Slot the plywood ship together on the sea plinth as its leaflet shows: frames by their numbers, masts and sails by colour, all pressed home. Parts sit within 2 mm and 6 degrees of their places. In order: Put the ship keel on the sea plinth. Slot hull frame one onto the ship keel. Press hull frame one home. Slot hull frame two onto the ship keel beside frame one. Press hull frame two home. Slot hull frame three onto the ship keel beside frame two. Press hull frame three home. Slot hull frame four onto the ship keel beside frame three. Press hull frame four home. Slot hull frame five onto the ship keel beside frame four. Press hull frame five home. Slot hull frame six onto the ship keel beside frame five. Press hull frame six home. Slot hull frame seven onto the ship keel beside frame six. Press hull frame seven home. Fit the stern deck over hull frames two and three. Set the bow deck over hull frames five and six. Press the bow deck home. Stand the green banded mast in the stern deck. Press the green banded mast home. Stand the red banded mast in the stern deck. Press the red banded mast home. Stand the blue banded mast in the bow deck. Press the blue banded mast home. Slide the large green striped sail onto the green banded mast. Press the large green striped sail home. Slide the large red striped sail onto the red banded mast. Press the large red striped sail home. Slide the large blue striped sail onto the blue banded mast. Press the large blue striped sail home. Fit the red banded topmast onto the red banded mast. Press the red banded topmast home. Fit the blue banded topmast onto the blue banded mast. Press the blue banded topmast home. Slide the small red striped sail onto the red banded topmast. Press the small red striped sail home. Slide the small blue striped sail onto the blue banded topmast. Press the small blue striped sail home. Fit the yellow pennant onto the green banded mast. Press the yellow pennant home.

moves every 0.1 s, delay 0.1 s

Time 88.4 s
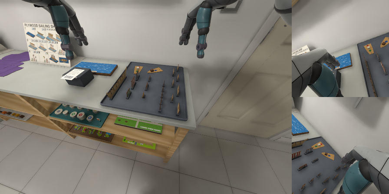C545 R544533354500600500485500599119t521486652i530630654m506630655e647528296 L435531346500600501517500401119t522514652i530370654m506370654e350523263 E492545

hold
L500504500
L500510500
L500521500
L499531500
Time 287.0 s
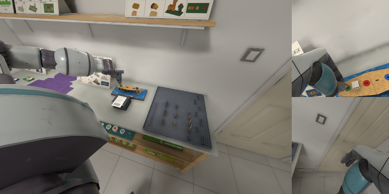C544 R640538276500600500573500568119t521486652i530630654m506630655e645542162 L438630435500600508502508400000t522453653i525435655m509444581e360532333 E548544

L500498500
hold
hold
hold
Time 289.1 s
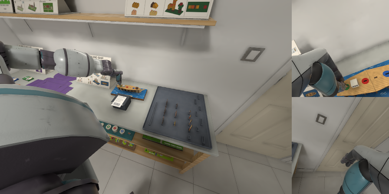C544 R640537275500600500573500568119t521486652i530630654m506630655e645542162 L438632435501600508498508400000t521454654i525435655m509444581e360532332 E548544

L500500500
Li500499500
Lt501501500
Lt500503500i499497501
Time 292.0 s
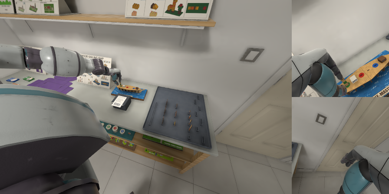C544 R640538276500600500573500568119t521486652i530630654m506630655e645542163 L437627431506599512470513406008t522463653i523423654m509446593e354527324 E548544

hold
L500501500t500501500i499496501
L502492500t500504500i499493501
L513483499499502501500i499493501
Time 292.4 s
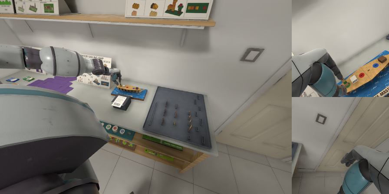C544 R640538275500600500573500568119t521486652i530630654m506630655e645542162 L436626430506599512470513406010t522463653i523421655m509446593e354526323 E548544

L527477496499505501500i500497500
L542482492499510500500i500501500
L552491490500514500500i500502499e511509518
L556499490500514500500e514514522
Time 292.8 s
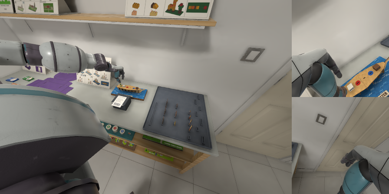C544 R640537275500600500573500568119t521486652i530630654m506630655e645542162 L446619428506599510463512408015t521466653i523416655m509446593e356526326 E548544

L557502489500513500500e517515524
L555505486499513500500e518515524
L555504484500513500500
L554502481500513500500
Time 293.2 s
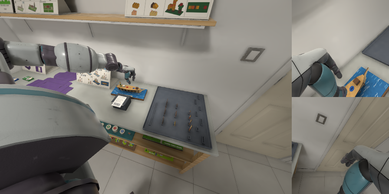C544 R640537275500600500573500568119t521486652i530630654m506630655e645542162 L472619423507599508444511418014t521466653i523418655m509446593e364533337 E548544

L553504476500513500500
L551504473500512500500
L549504471500512500500
L548504469499512500500
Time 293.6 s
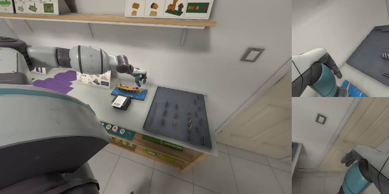C544 R640537276500600500573500568119t521486652i530630654m506630655e645542162 L494621413508599507430511430014t521466653i523418655m509446593e372539346 E548544

L547503467499513500500
L547503466500513500500
L547504466500512500500
L547504467499512500500
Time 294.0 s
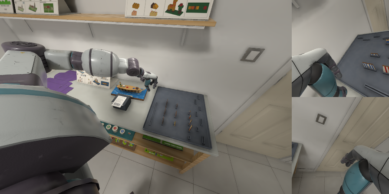C544 R640537276500600500573500568119t521486652i530630654m506630655e645542162 L514623400509599506418510443014t521466653i523418655m509446593e382546354 E548544

L547504467499512500500
L546504466499513499500e532515519
L546503465500513499500
L544502464500512500500
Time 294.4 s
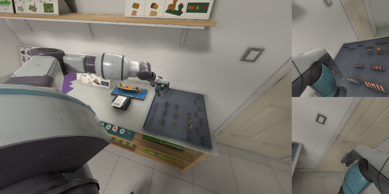C544 R640537275500600500573500568119t521486652i530630654m506630655e645542162 L533624386509600503409510459014t521466653i523418655m509446593e394553362 E548544

L542504461499512500500
L539504458499513500500
L537504456500513500500
L534503454500513500500e535512511
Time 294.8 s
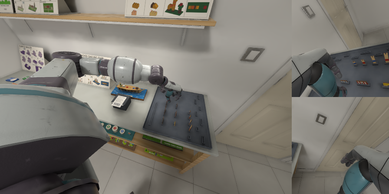C544 R640537275500600500573500568119t521486652i530630654m506630655e645542162 L551625370509600501403509476014t521466653i523418655m509446593e409560368 E548544

L532503452499512500500e535511510
L530503451499513500500e535512509
L528505450499513500500e536514508
L525504455499513500500
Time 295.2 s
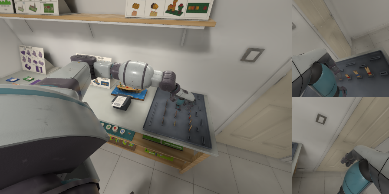C544 R640538275500600500573500568119t521486652i530630654m506630655e645542162 L564627350509600499401509493014t521466653i523418655m509446593e424565372 E548544

L521503461499512500500
L515504471
L510505480
L505504490
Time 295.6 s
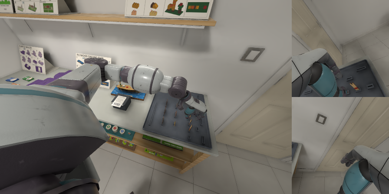C544 R640537275500600500573500568119t521486652i530630654m506630655e645542162 L572628337508600497401508506014t521466653i523418655m509446593e432569374 E548544

L501502497500501500500
L500500501
L500500501
L500501500t500498500i500501500
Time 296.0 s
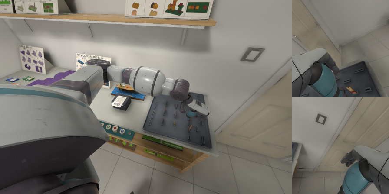C544 R640537275500600500573500568119t521486652i530630654m506630655e645542162 L573629334508600497401508507014t521466653i523418655m509446593e435570374 E548544

L499508498500499499500t500494500i501504500
L499515497
L498519497t500495500i500504500
L499517499t500495500i500504500
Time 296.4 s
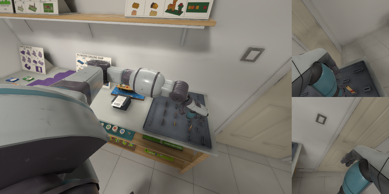C544 R640537275500600500573500568119t521486652i530630654m506630655e645542162 L573633334509600497401509506007t522461653i524422655m509446593e434573373 E548544

L499516499t500495500i500504500
L500513499t500495500i501504500e501503499
L500509500t500495500i501504501
Lt499495500i500504501
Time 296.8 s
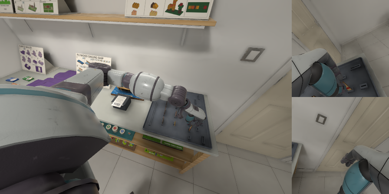C544 R640537275500600500573500568119t521486652i530630654m506630655e645542162 L573640333509600497401509506000t522455654i524426655m509446593e434574372 E548544

L500501500t499495500i500506500
Lt500495499i501507499
Li501506498m500500499
Lt501494498i501507498m500501496
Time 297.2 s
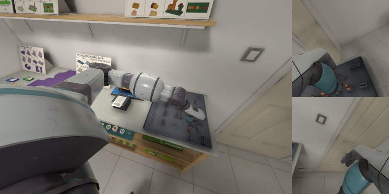C544 R640537275500600500573500568119t521486652i530630654m506630655e645542162 L573640333509600497401509506000t521451654i525431656m509446593e434575372 E548544

hold
Lt501493498m500500496
Li501507498m500500496
Lm500500496
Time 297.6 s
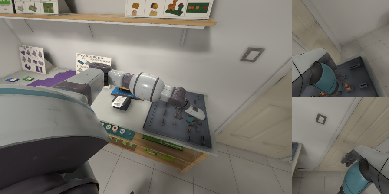C544 R640537275500600500573500568119t521486652i530630654m506630655e645542162 L573640333509600497401509506000t521451653i524432655m509446588e434575372 E548544

L500499500
L500495500t501494498m500500496
L500491500
L500487500
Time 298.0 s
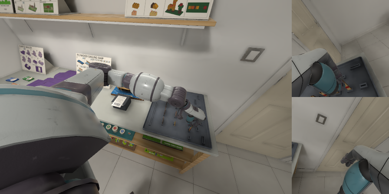C544 R640537275500600500573500568119t521486652i530630654m506630655e645542162 L573639333509600497401509506000t521451653i525432655m509446583e434574372 E548544

L500483501500499500500i501506498m500499498
L499474504500498500500
L497466508500496500500
L493461517500493500500e488479503
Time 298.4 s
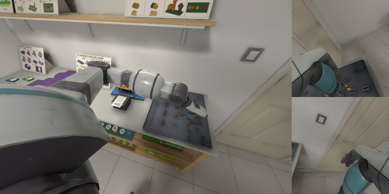C544 R640537275500600500573500568119t521486652i530630654m506630655e645542162 L573630334509600498401509504000t521451653i525432655m509445581e433570373 E548544

L488462527500490500500
L484469538500486500500
L481479546500484501500
L478489550500483501500
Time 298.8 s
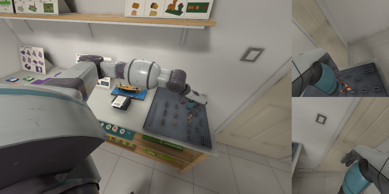C544 R640537275500600500573500568119t521486652i530630654m506630655e645542162 L567616347510600499401510488000t521451653i525432655m509445581e423562373 E548544

L477494551500484500500e470488493
L474497550500485500500e470487492
L471496548500485500500e470487491
L467497545500484501500e468489490
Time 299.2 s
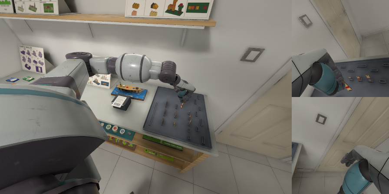C544 R640538276500600500573500568119t521486652i530630654m506630655e645542162 L557614367510600500406509466000t521451653i525432655m509445581e411558369 E548544

L464496543501484501500e469488489
L462496541501484500500e468487487
L460497539501485500500
L458497537500485500500
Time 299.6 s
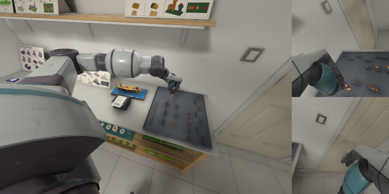C544 R640538276500600500573500568119t521486652i530630654m506630655e645542162 L541612385509600503417509446000t521451653i525432655m509445581e398552364 E548544

L457497536500485501500
L457496537501485501500
L457496536501485501500
L457496536500485500500
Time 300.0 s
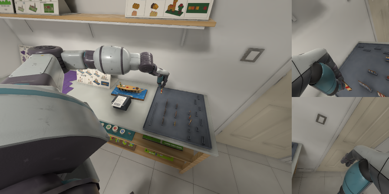C544 R640538276500600500573500568119t521486652i530630654m506630655e645542162 L523611400508600505430509429000t521451653i525432655m509445581e386547357 E548544

L457496535500484500500
L456496534500484501500
L454496532501484501500
L452496530501485501500
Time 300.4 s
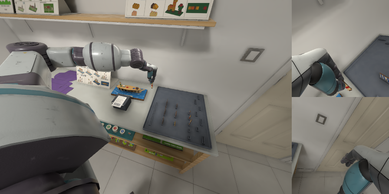C544 R640538276500600500573500568119t521486652i530630654m506630655e645542162 L505609414507600506447509415000t521451653i525432655m509445581e377542351 E548544

L450497526500485501500e479488483
L449496522500484500500e479490481
L447497519501484500500
L446497516501484501500
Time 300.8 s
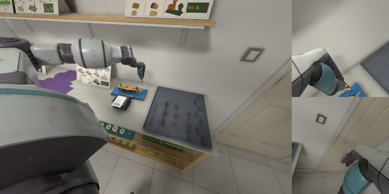C544 R640537275500600500573500568119t521486652i530630654m506630655e645542162 L484607424506600508468509406000t521451653i525432655m509445581e368536342 E548544

L446501514500484501500
L449507512500483501500
L454516510500484501500
L466526507500488501500e495499494
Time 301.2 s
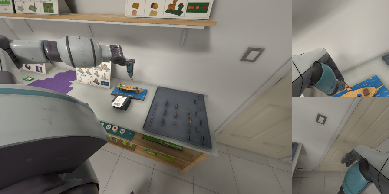C544 R640537275500600500573500568119t521486652i530630654m506630655e645542162 L462608429503600509490509401000t521451653i525432655m509445581e362531335 E548544

L477533506500493501500e500503500
L489530503500496500500e502504503
L496523501
L500511500
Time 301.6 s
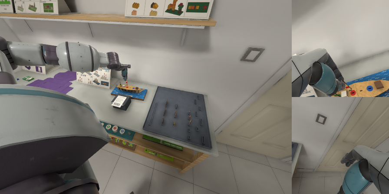C544 R640537275500600500573500568119t521486652i530630654m506630655e645542162 L453620431502600509500509400000t521451653i525432655m509445581e363533335 E548544

hold
hold
hold
L500501499501501500500
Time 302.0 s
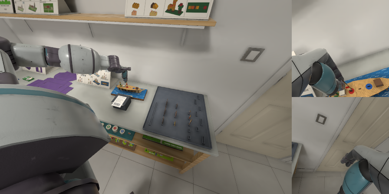C544 R640537275500600500573500568119t521486652i530630654m506630655e645542162 L453622431502600509500509400000t521451653i525432655m509445581e363533336 E548544

L499502499501502500500
L499502499501502499500
L499502499501502499500
L500502499
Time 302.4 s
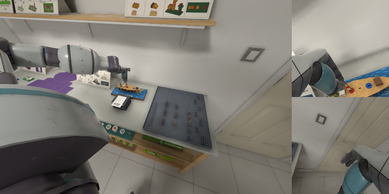C544 R640537275500600500573500568119t521486652i530630654m506630655e645542162 L453623431503599510498510401000t521451653i525432655m509445581e362532335 E548544

L500503500500501500500
L500503501
L500503501
L500505500
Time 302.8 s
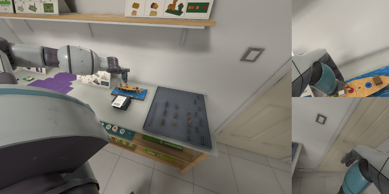C544 R640537275500600500573500568119t521486652i530630654m506630655e645542162 L453623431503599510497511401000t521451653i525432655m509445581e362532335 E548544

L500508499
hold
hold
hold
